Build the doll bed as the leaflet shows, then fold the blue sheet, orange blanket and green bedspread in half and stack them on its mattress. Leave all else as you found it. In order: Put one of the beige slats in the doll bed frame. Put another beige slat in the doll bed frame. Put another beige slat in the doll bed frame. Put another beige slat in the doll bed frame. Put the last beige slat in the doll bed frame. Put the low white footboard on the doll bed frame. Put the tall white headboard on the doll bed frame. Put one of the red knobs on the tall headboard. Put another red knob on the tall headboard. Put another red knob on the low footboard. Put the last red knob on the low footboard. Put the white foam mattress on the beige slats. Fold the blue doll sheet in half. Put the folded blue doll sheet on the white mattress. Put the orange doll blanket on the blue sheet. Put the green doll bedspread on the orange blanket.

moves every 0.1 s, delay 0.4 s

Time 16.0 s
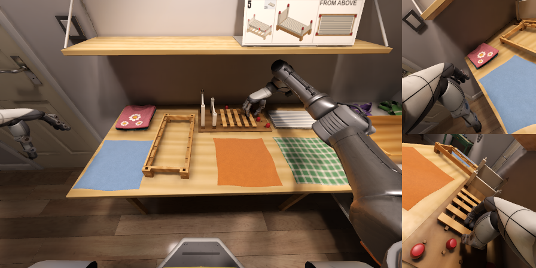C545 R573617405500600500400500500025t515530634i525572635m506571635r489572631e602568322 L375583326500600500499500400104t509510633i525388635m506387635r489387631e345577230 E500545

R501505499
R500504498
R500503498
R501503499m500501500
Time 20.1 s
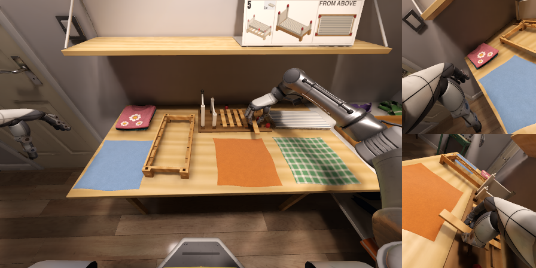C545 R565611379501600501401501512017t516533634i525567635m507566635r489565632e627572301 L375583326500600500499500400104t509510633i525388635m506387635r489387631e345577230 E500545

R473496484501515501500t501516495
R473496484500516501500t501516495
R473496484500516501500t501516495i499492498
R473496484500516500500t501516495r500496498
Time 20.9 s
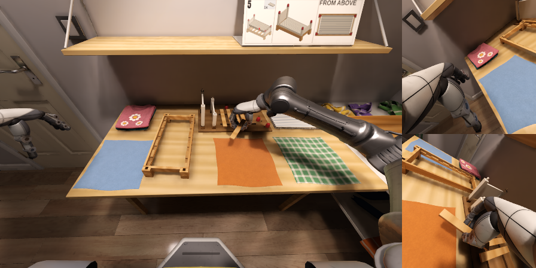C545 R541607366500600500417500556017t516533634i525567635m507567635r489565632e629574299 L375583326500600500499500400104t509510633i525388635m506387635r489387631e345577230 E500545

R461498495500516500500t501516495
R458499498500516500500t501516495
R457499498500515500500t501516495
R458499498500515500500t501516495
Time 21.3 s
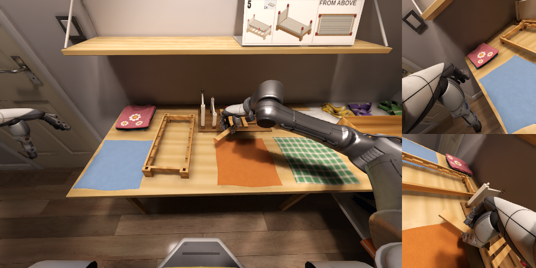C545 R527606361500600500434500575017t516533634i525567636m507567635r489565631e621579306 L375583326500600500499500400104t509510633i525388635m506387635r489387631e345577231 E500545

R458499498501516500500t501516495
R458499499501516500500t501516495i498491497
R458499499500516500500t501516495
R459499502500515500500t501516495
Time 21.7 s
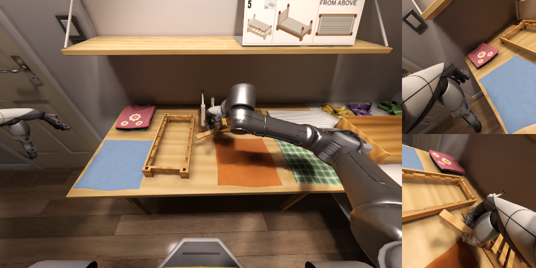C545 R508606361500600499454501589017t516533634i525567636m507567635r489566631e602584318 L375583326500600500499500400104t509510633i525388635m506387635r489387631e345577230 E500545

R462499506501514500500t501516495
R468500514501512500500t501516495
R475500524501510500500t501516495
R479500532501509500500t501516495
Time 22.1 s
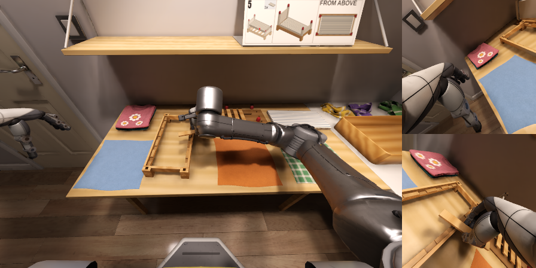C545 R489606362500600499477501597017t516533634i524567635m507567635r489565631e579586326 L376583326500600500499500400104t509510633i525388635m506387635r489387631e346577230 E500545

R482501537500509501500t501516495e472488505
R485502537501508501500t501516495e475487504
R487502535501506501500t501516495
R491503528501505500500t501516495
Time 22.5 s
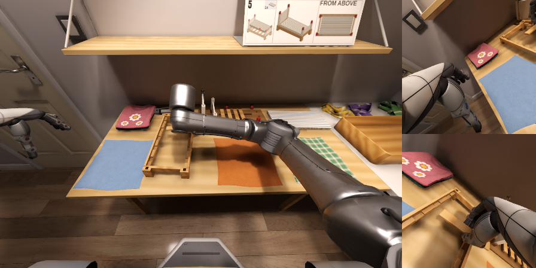C545 R477606372501600500493500600017t516533634i524567635m507567635r489565631e562583329 L376583326500600500499500400104t509510633i525388635m506387635r489387631e346577230 E500545

R495505518501503500500t500516495
R498506509501501501500t500516495
R500504504t500516495
R501502501t500516495
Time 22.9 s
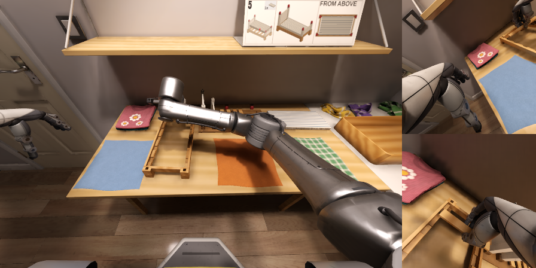C545 R470608386501600499504501600017t516533634i524567635m507567635r489565631e551579331 L376583326500600500499500400104t509510633i525388635m506387635r489387631e346577230 E500545

R501500499501500500500t500516495
Rt500516495
Rt500516495
Rt500516495m499496499
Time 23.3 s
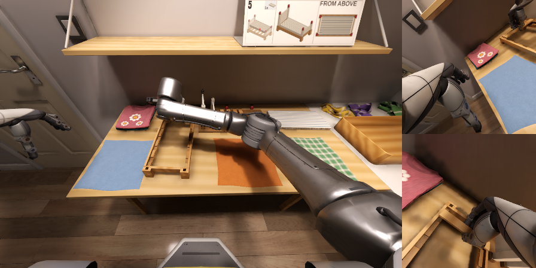C545 R469611389500600499505501600017t516533634i524567635m507567635r489565631e549579330 L376583326500600500499500400104t509510633i525388635m506387635r489387631e346577230 E500545

Rt500516495
R502500499500499501500t500516495
R502501499500498501500t500516495
R502501499500497501500t500516495
R501500499500497501500t500516495m500496498
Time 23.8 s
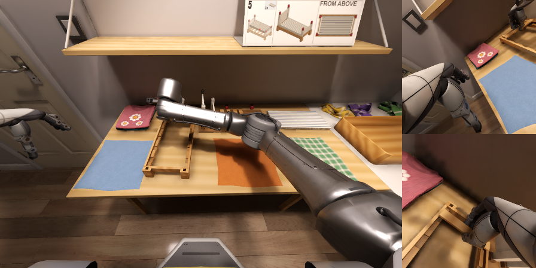C545 R469611389500600500505500600017t516533634i524567635m506567635r489565631e549579330 L376583326500600500499500400104t509510633i525388635m506387635r489387631e346577230 E500545

R501500499500498500500t500516495
R502500499500498500500t500516495
Rt500516495r500499500
Rt499516495
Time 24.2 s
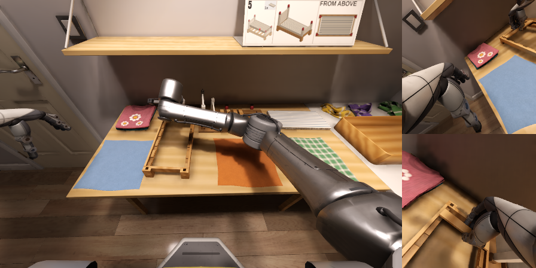C545 R470611389499600500502500600017t516533634i524567635m506567635r489565631e551580330 L376583326500600500499500400104t509510633i525388635m506387635r489387631e346577230 E500545

Rt499516495
Rt499515495r500498499
R500499499t499515495
R500501499t499515495
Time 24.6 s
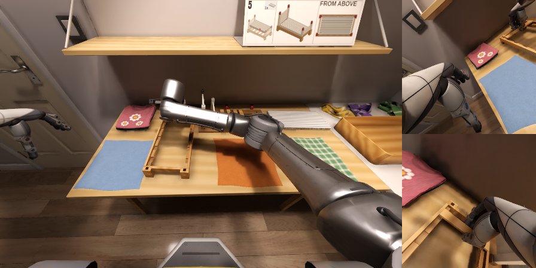C545 R470612389499600500500500600017t516533634i524567635m506567635r489565631e552580330 L376583326500600500499500400104t509510633i525388635m506387635r489387631e346577230 E500545

R500502499500500499500t499516495
R501503498t499516495i500492497r500499500
R501503498500500499500t499516495
R501503499t499515495
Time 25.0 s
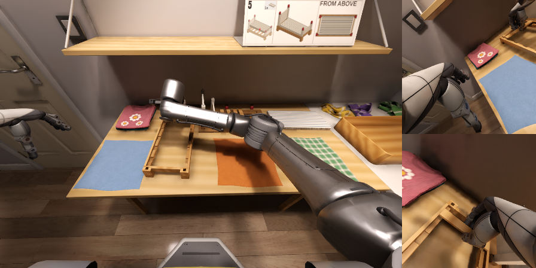C545 R470612389499600500500500600017t516533634i524567635m506567635r489565631e552581330 L376583326500600500499500400104t509510633i525388635m506387635r489387631e346577230 E500545

R501503500t499515495i499492498r500498499
R501504499t499515495
R501503499t499515495
R501499499t499515495r500499500
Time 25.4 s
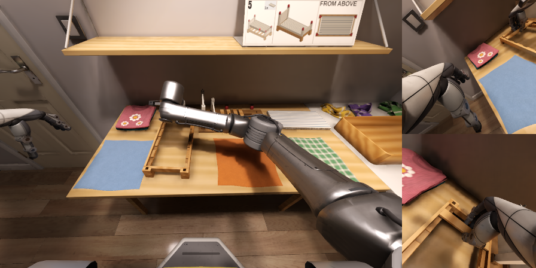C545 R470614389501600499500501600017t516533634i525567635m506567635r489566631e551581330 L376583326500600500499500400104t509510633i525388635m506387635r489387631e346577230 E500545

Rt499515495
Rt499515495
Rt498515495
Rt498515495
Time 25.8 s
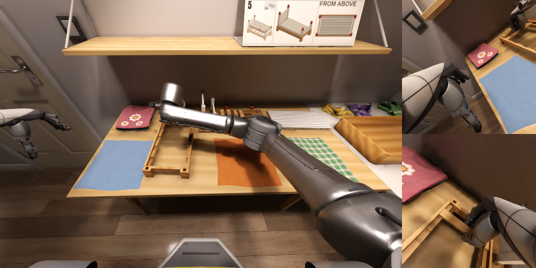C545 R469615389501600500500500600017t516533634i525567635m506567635r489565631e551582330 L376583326500600500499500400104t509510633i525388635m506387635r489387631e346577230 E500545

Rt498515495
Rt498515495
R500499499t498515495
R500500499t498515495
Rt498515495
R501501499500500499500t498515495
R501502500t498515495
R501502500t498515495
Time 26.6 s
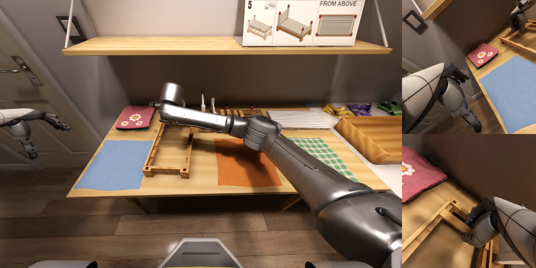C545 R469615389501600500500500600017t516533633i525567635m506567635r489566631e551582330 L376583326500600500499500400104t509510633i525388635m506387635r489387631e346577230 E500545

R501502499t498515495
R501503499t498515495r500498499
Rt498515495
Rt498515495
